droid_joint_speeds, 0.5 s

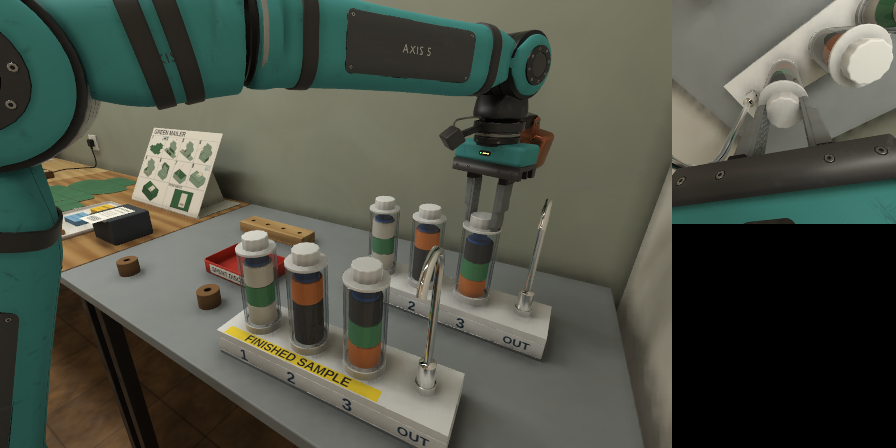R joints 36 12 81 0 87 -6, 651 -421 202, 0 0 -100, 49 87 0, 36. Camera 83 -430 396, 83 41 -37, 44 -90 -1

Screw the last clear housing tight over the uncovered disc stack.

[0.00, 0.00, 0.00, -0.01, 0.00, 2.10, 0.76]
